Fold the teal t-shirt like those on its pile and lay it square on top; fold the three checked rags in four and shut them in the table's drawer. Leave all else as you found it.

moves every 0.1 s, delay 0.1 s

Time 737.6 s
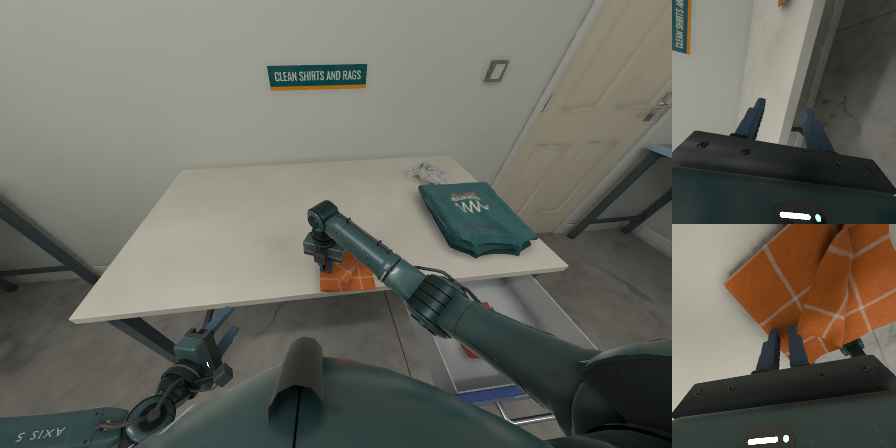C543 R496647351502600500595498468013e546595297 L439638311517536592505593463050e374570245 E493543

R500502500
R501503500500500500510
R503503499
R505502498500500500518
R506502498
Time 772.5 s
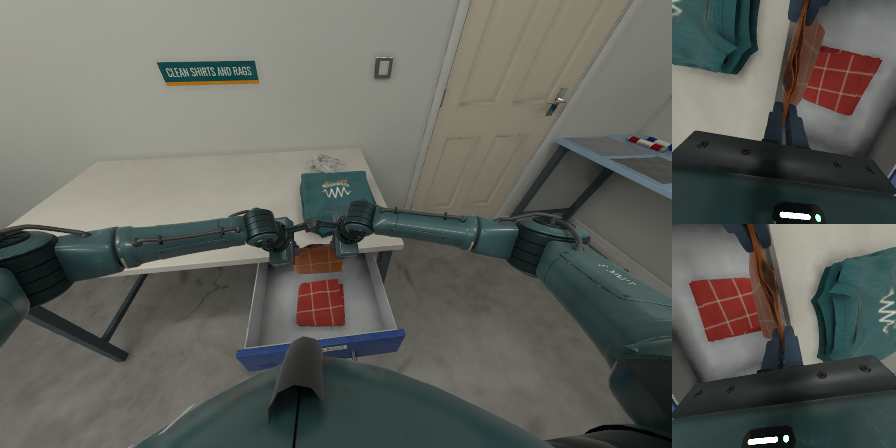C543 R501628360474587543490454588004e584571308 L473628356515587547510546412007e404561291 E493543

R499525508 L499525509499500499500
R499526507499500500500 L499526507
R499527506 L500526506499500500500
R500525502498500500500 L500525501498500500500
R500523496497500499500e495506498 L501523496498499500500
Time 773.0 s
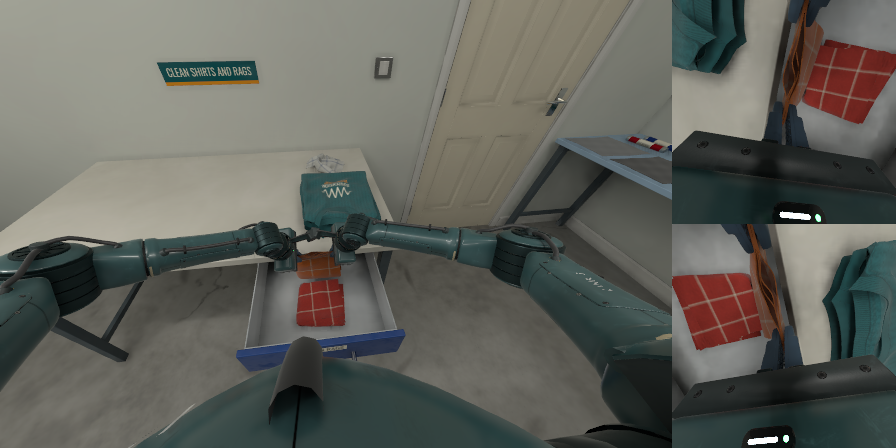C543 R501641364474587541489455589004e579577307 L472641360516587546510545411007e409568292 E493543

R501521486497500499500e500506497 L501521487498499500500
R503519479498500500500e505507495 L502519479497500500500
R503518477497500500500e506509493 L502518477497500499500
R503519479497500500500e504509493 L503519478497500499500
R502519480497500500500 L502520480497500500500
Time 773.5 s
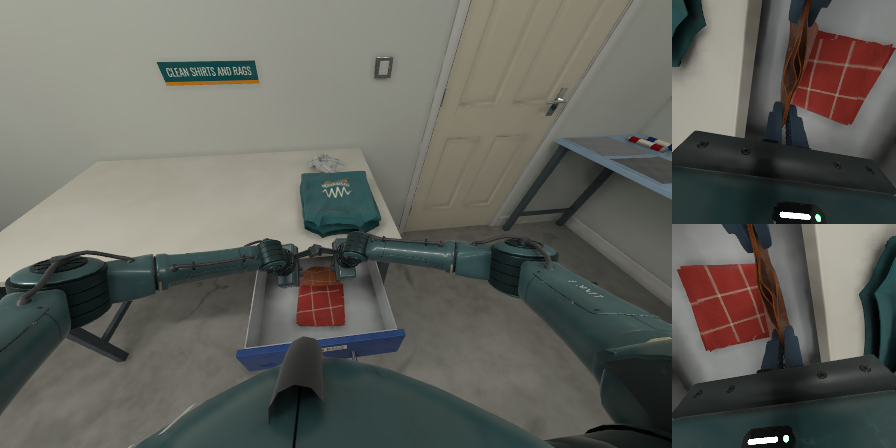C543 R502654357475589537489459591004e579581305 L473653353516589542511540409007e409573290 E493543

R503520481497500499500 L502519481497500500500
R503520481497500499500 L503520481497500500500
R502521481497500500500 L502521481497500500500
R502521481497500500500 L502521481497500499500
R502520482497500500500 L502520482e501508496
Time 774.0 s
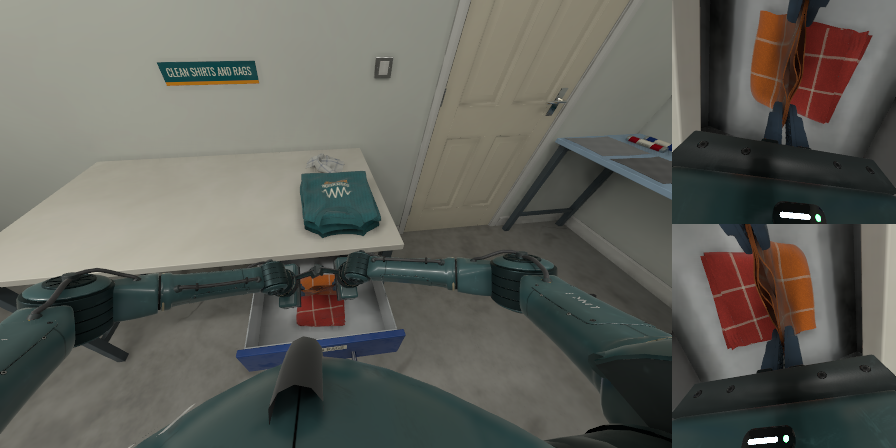C543 R503664346475591532489464593004e580586301 L475664343516592537511535407007e410579287 E493543

R502519483497500499500 L502519483498500500500e503508496
R502518485497500499500 L503517485497500500500e503508496
R501515487 L502515488
R501511491499500500500 L501511491
R501506495499500500500 L500505495499500500500
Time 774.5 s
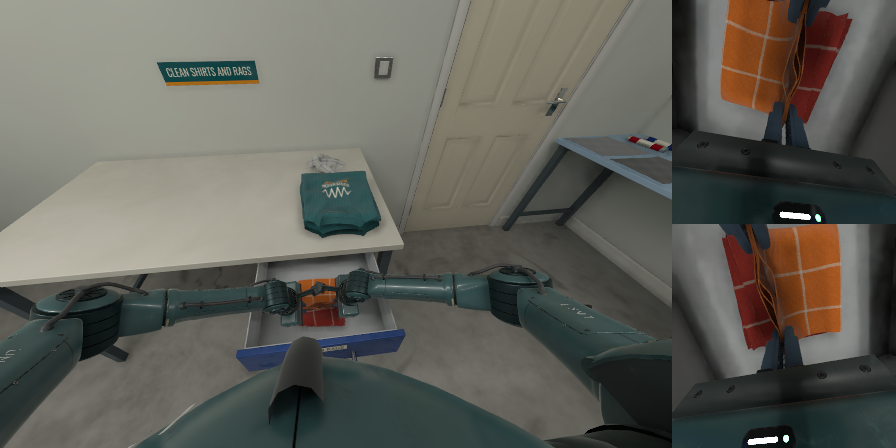C543 R504674338476593528489468594004e580590298 L476674334517593533511531406007e411584284 E493543

L500502498
hold
hold
R500499500500500500510 L500500499500500500507
R500500498500500500523 L500500498500500500520
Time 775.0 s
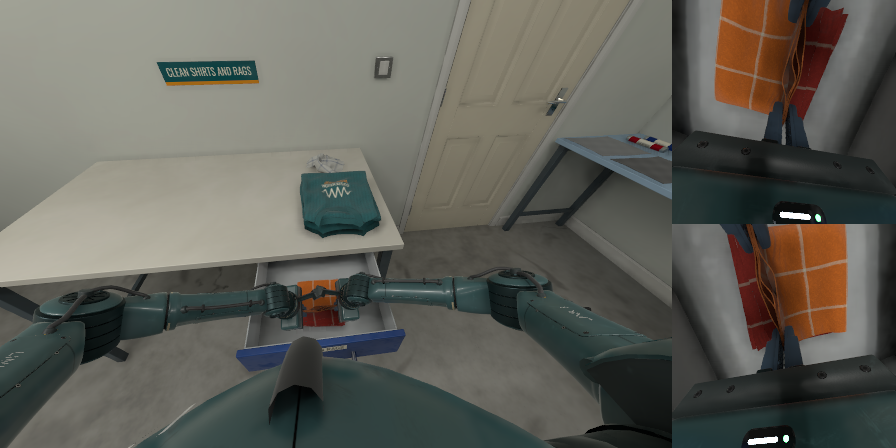C543 R504676337476593528489469594004e580591297 L476675333517593532511531405007e411584284 E493543

R500500495497500500500 L500500495497500499500
R501501493494500499521 L501501493494500499518
R501501493492500499500 L501501492492500499500
R501501491491500499516 L501500491491500499517
R501499490491500499500 L501499491491500499500
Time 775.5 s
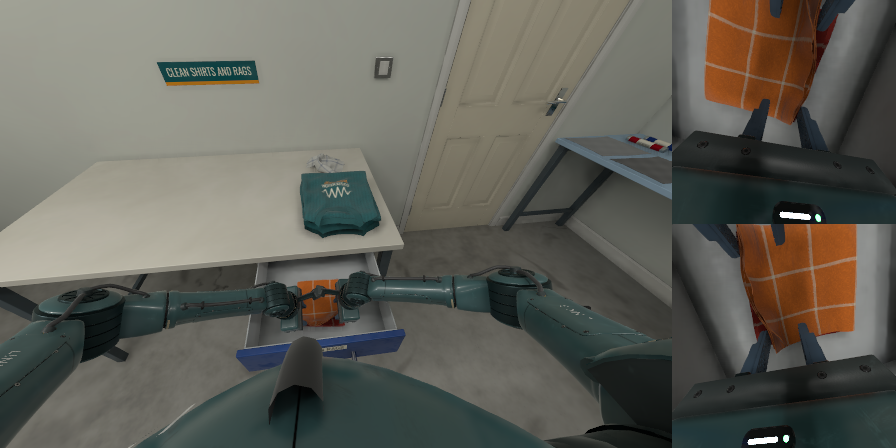C543 R504676334477595521489476596040e580591298 L476676330518595525512524404040e411584284 E493543

R501497491491500499508 L501497491491500499507
R501495493492500499500 L501495493493500499500
R501492494494500499500 L501492494495500499500
R501486496 L501486496497500500500
R501479497 L500479497e493486504
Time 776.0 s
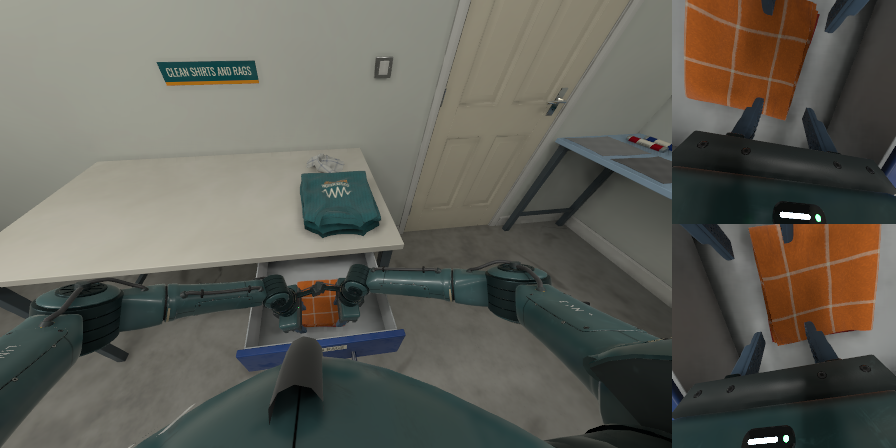C543 R505674330478597507488491599056e579589299 L477674326520597512512510401055e411582286 E493543

R500471498502500500500 L500471498501500500500
R500465498504500501500 L499465498504501500500
R500459498506500501500e516483506 L500459499507500501500
R501455500508500501500 L500456500508500502500
R500454502509500501500 L499454502509500501500
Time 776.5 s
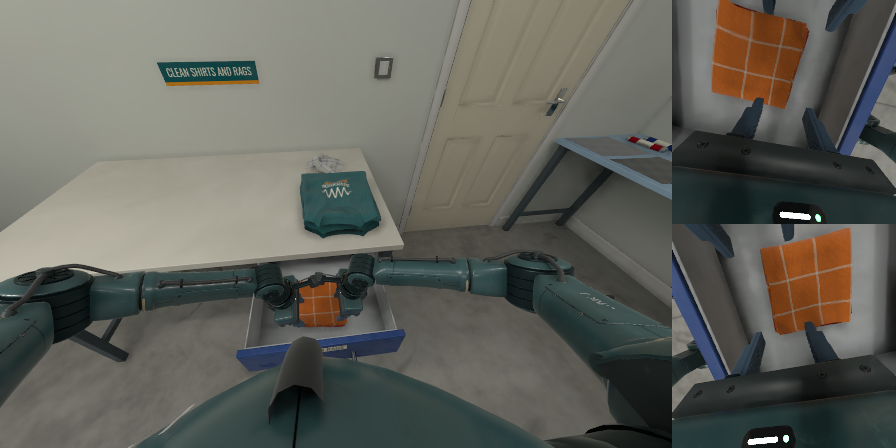C543 R505658329478597512489485598056e586583301 L477657325519597517512515402055e404573287 E493543

R500455504509500501500 L499454504509500501500
R500459504508500501500 L500459504508500501500e491480501
R500464505507500500500 L500465504507500501500
R499473503505500500500 L499473504505500501500
R499481502503500500500 L499481503503500500500
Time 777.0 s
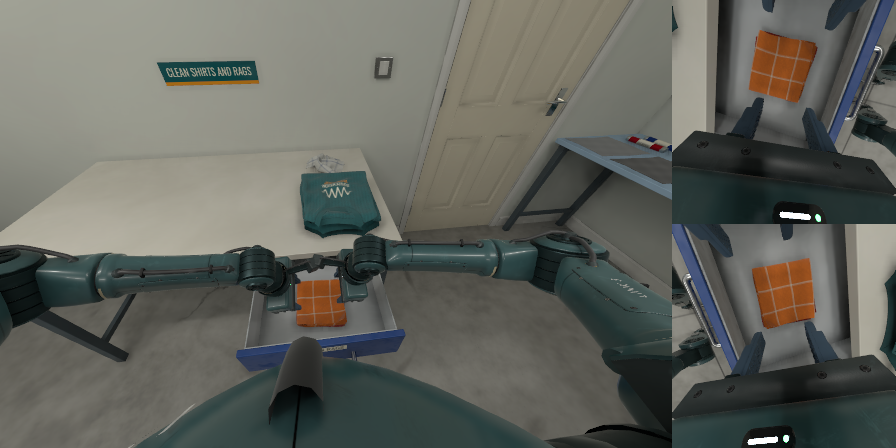C543 R505635330476593527489470595056e591574303 L477635327517593532511530405055e398564287 E493543

R500490502 L500490502
R500496501
R500500500 L500500500
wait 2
B500501500
B500504500
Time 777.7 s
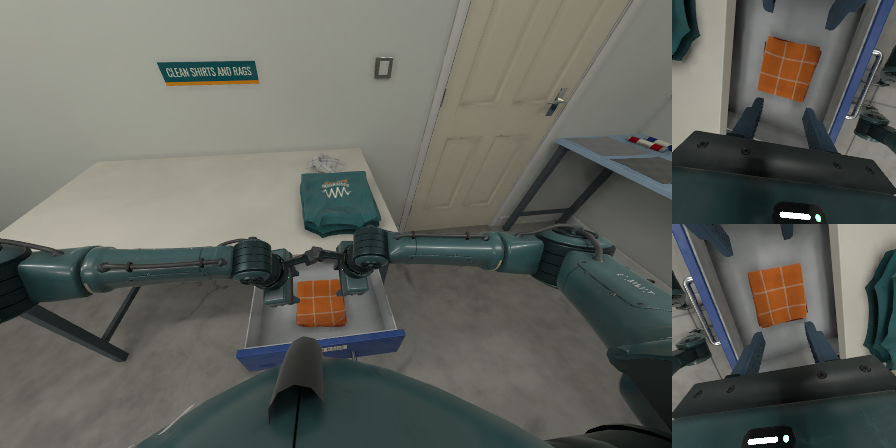C543 R505629331476593529489468594056e592572304 L476629327517592534511532406055e397561286 E493543

B501507500
B501511500
B501514500
B501516500
B501519500
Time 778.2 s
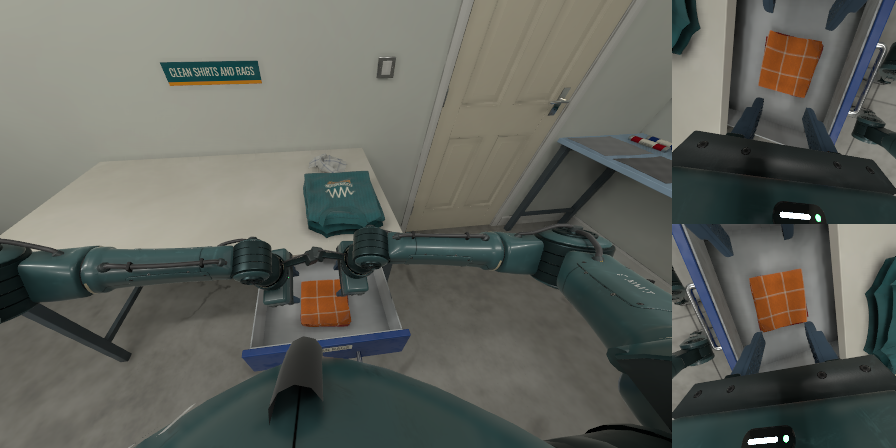C543 R505630331476593529489468594056e592572304 L476629327517592534511532406055e397561286 E493543

B501522500
B502525500
B502527500
B502529500
B502531500
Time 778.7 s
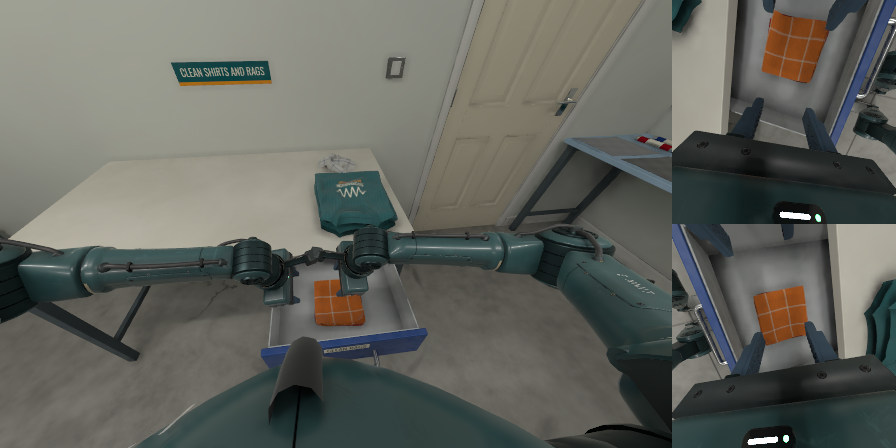C543 R505630331476593529489468594056e592572304 L476629327517592534511532406055e397561286 E493543

B503533501
B503534501
B503536500
B502538500
B502539500
